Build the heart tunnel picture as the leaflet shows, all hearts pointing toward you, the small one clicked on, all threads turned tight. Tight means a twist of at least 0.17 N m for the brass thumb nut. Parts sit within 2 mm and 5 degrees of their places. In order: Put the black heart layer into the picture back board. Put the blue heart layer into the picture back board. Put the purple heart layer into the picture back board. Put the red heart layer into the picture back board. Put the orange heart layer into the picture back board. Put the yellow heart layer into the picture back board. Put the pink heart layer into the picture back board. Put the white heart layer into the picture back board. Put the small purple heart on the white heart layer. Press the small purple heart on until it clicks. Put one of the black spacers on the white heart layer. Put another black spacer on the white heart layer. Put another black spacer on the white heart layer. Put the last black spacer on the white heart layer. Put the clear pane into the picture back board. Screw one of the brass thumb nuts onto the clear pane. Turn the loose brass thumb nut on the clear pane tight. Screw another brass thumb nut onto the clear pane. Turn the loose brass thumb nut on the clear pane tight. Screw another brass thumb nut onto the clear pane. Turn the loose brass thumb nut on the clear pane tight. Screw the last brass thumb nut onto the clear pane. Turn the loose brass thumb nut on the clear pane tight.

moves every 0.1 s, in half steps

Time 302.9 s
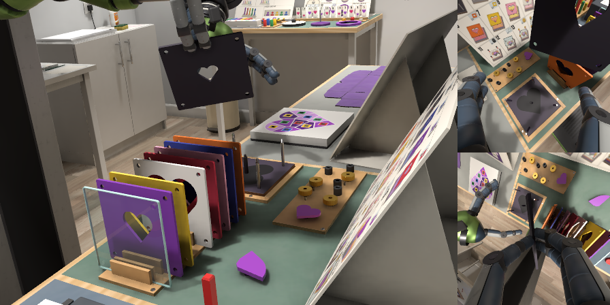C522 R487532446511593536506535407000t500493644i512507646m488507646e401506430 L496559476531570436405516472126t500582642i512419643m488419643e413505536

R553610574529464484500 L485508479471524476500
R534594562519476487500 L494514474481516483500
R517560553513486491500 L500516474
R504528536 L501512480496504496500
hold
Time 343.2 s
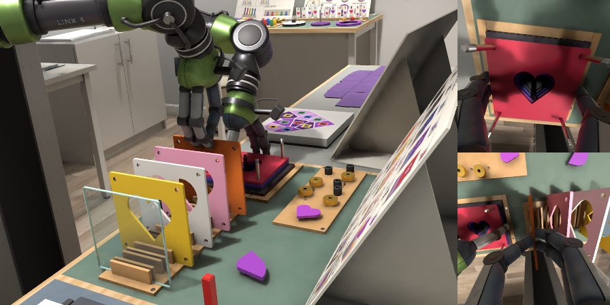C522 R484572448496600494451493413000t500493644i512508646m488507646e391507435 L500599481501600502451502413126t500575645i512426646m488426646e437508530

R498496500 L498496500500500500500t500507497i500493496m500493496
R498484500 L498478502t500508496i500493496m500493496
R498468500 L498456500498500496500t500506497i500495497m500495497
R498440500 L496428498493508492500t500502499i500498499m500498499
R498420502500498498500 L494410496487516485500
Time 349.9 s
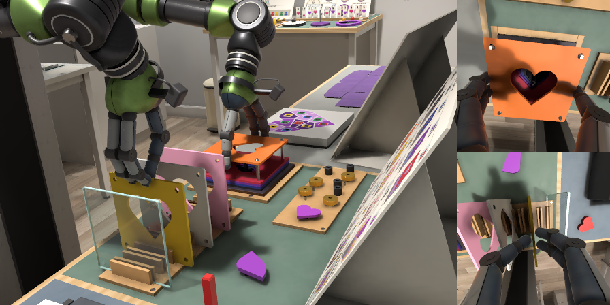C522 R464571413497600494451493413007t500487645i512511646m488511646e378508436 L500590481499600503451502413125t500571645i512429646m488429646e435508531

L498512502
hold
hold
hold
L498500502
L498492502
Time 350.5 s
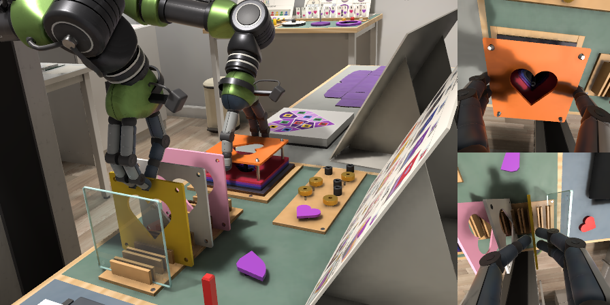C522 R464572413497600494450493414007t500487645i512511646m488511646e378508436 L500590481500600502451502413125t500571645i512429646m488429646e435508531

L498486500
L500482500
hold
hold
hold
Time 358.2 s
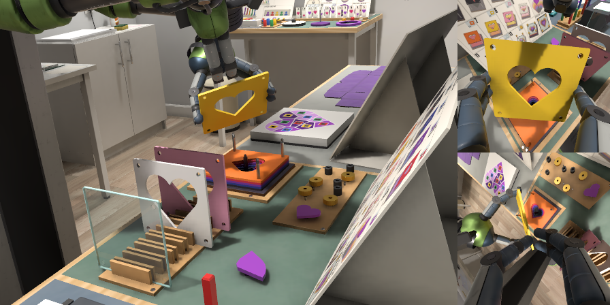C522 R493545455511589545517543411002t500490644i512509645m488509646e404505430 L497566476532566432406517472125t500572646i512429646m488429646e414505535

R463522460469542518500t500498502i500502501 L503528508535452540500
R462530462467544518500 L505528508535450540500
R464532462467544518500t500499500 L507528508535450540500
R464532462467546518500t500499500i500501500 L507528508537450540500
R464532462467546518500m500501500 L507530508537452540500
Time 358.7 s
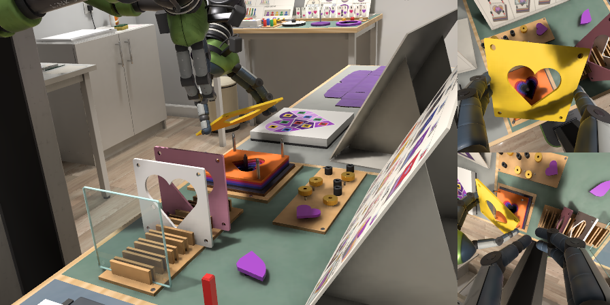C522 R485551446509598520483521404006t500488645i512511646m488511646e393507433 L498573478528589464419502442125t500572646i512429646m488429646e418506537

R464532462467544518500 L507530508535452540500
R466534464469542518500 L507530508535452540500
R468540466471540516500 L507530508535450540500
R474544474477532513500 L508532507532458534500
R483546483485520509500 L506536504522468525500
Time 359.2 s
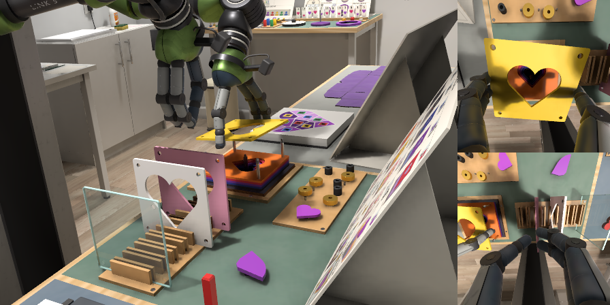C522 R479560438499600497454497411007t500488645i512512646m488511646e386508434 L500580481507600495444500417125t500572646i512429646m488429646e429508534

R490536493492510503500 L502532502513482515500
R496520498
hold
L498500502t500466505i500530505m500530505
R498500502
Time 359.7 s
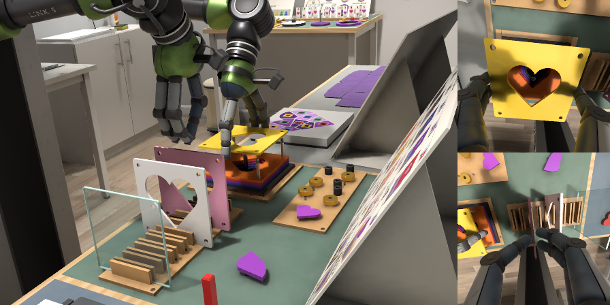C522 R478564436497600494450493414007t500488645i512512646m488511646e385508434 L500585481500600501450501413125t500572646i512429646m488429646e433508532

hold
R498502502 L500500500
R498514500 L500510500
R498528500500498500500 L498522500500498500500
R496538500 L498532500
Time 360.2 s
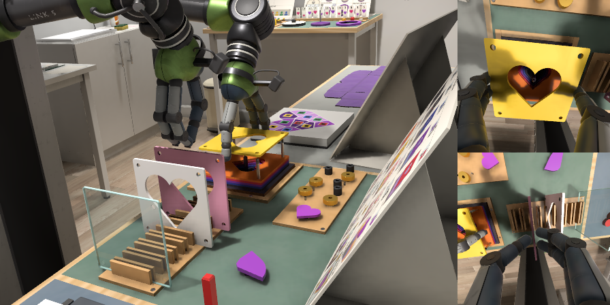C522 R478566437497600494450493414007t500488645i512512646m488511646e385508434 L500586481500600501451501413125t500572645i512429646m488429646e434508532

R498536500 L498532502
R498526500 L498522502
L498512502
hold
hold
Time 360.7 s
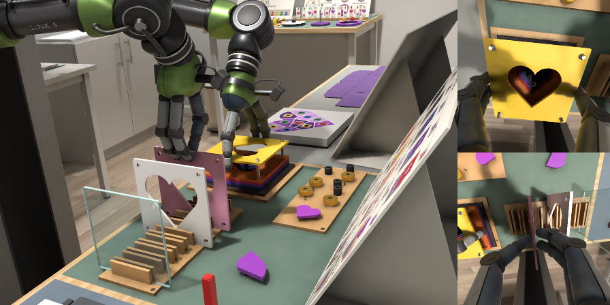C522 R478572437497600494451493413007t500488645i512512646m488511646e385508434 L500590481500600500451500413125t500572645i512429646m488429646e435508531

hold
L498492500
L498482500
L498480500
hold
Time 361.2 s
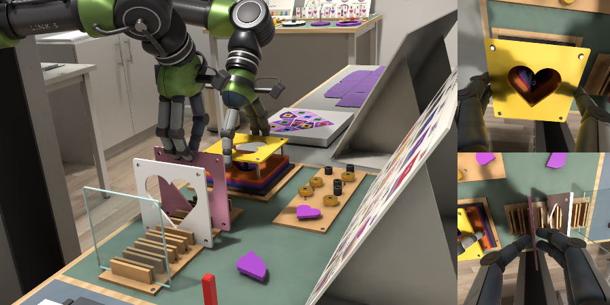C522 R478572436497600494451493413007t500488645i512512646m488511646e385508434 L500589481500600501451501413125t500572645i512429646m488429646e434508532

hold
hold
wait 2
L498500502
L498512502
L498522502
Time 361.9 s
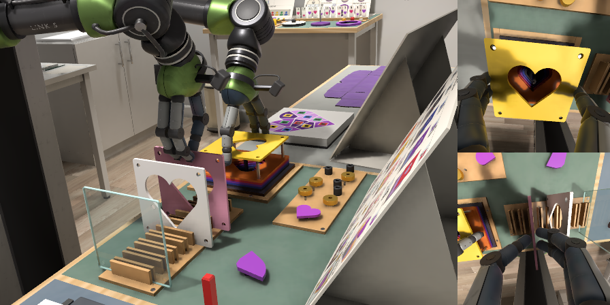C522 R478572436497600494451493413007t500488645i512512646m488511646e385508434 L500588481500600501451501413125t500572645i512429646m488429646e434508532

L498520500
hold
hold
hold
hold
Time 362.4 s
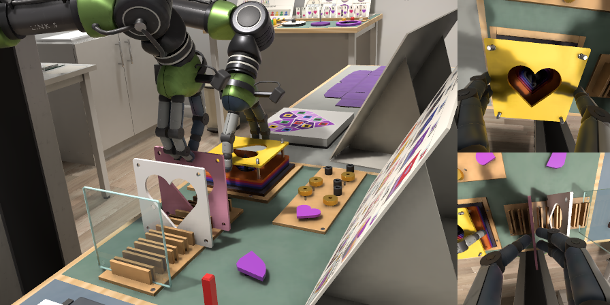C522 R478572437497600494451493413007t500488645i512512646m488511646e385508434 L500591481500600501451501413125t500572645i512429646m488429646e435508532

Rt500504500i500496500m500497500 L498512500
Rt500505500m500496500 L498524500
Rt500505500i500496500m500496500 L498534500
Rt500501500i500501500m500495500 L498532502
Rt500510495i500492497m500493497 L498522502
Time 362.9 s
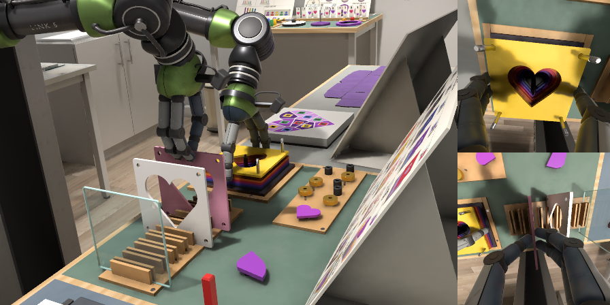C522 R478571437497600494451493413001t500491646i512509647m488508647e385508434 L500596481500600501451501413125t500572645i512429646m488429646e436508531

Rt500520488i500484492m500485492
Rt500528482i500478488m500479488
hold
Rt500525484
hold
R498494502t500525485 Lt500483505i500515504m500515504
R498484502 L500502500t500499500i500500501m500500501
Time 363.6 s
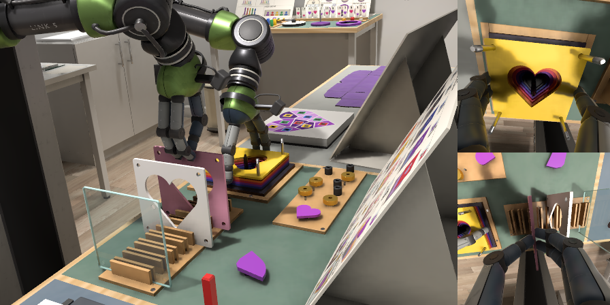C522 R478572436497600494451493413000t500493644i512508646m488508646e385508434 L500597481500600501451501413126t500572645i512429646m488429646e437508531

R498466502 L500502500502500502500t500501500i500499500m500499500
R498448500 Lt500502500i500498500m500498500
R500432502502498500500 Lt500503500i500497500m500497500
R504420506506494498500 Lt500507497i500493497m500493497
R509426513510486495500 L498486500t500508496i500493496m500493496
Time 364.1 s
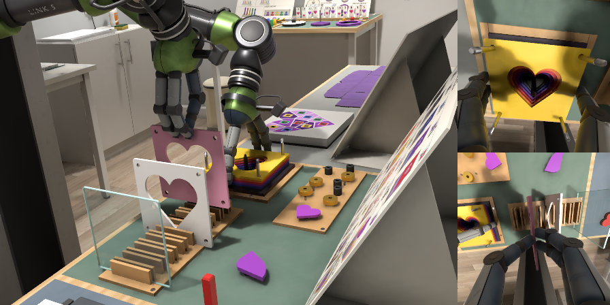C522 R478561437497600495452494413000t500493644i512508646m488508646e385508434 L500597481499600502451501413126t500578644i512424645m488424645e438508530

R517448521517478489500 L498462500498500498500t500505497i500495497m500495497
R522472527523470487500 L494436500493508492500t500502499
R526486532525466486500 L490418497483520481500
R528490532525464486500 L486416495476534470500
R528492532525464486500 L485426491468542464500
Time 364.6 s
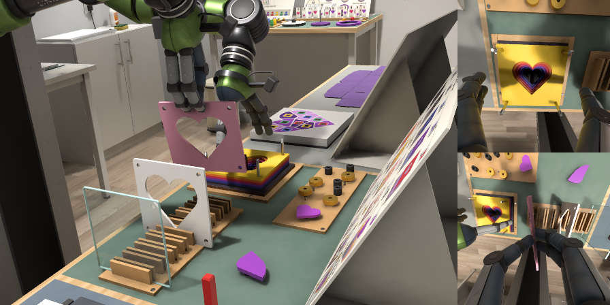C522 R483554443505599510471511405000t500493644i512508646m488508646e390508433 L500585481508599494443499418126t500583641i512419643m488419643e429508534

R526492532527466486500 L485436491465548460500
R528492532527466484500 L487444489461552457500
R528492532527466484500 L487446491461552457500
R530492532527464484500 L487446489461552457500
R528492532527464486500t500524485m500478488 L487446489461552457500
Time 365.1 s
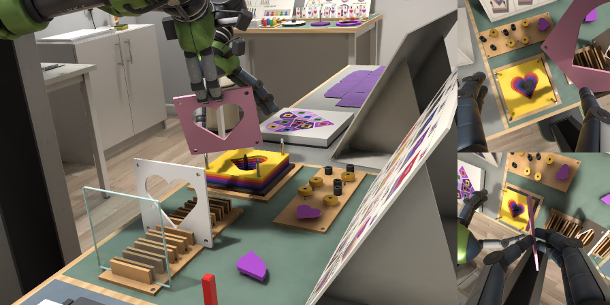C522 R489552450511595531498531405000t500493644i512508646m488508646e398507432 L497573478528588461417501444126t500583641i512419643m488419643e417505538

R528492532527464486500 L487446489461552455500
R526490534525466486500 L487448489461552455500
R522488533523470487500 L489448489461550455500
R514486533517476489500 L493460482468544464500
R504486530 L500484470478530475500
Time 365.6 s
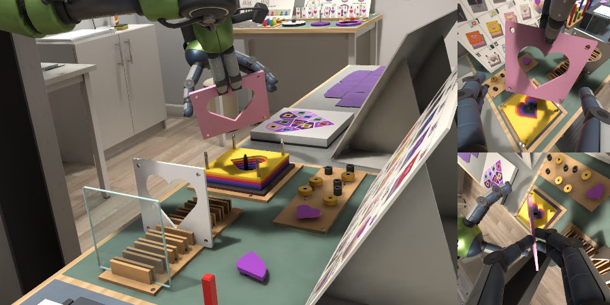C522 R495550457511587549523546414000t500493644i512508646m488508646e408504430 L495561474531562428405518474126t500583641i512419643m488419643e412505536

R499488522504494496500 L506502466487518485500
R495492514 L506508476
R496496506502500500500
hold
hold
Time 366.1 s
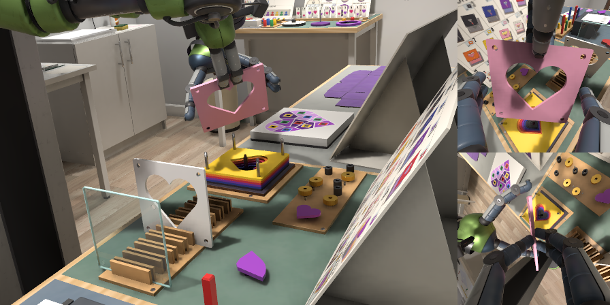C522 R495549460510585551526547416000t500493644i512508646m488508646e408504430 L496562470529556422405523481126t500583641i512419643m488419643e415505536

hold
hold
L496500500t500496503i500505503m500504503
Lt500488504i500513504m500512504
Lt500487504m500513504
R498498500 Lt500489502i500510502m500511502
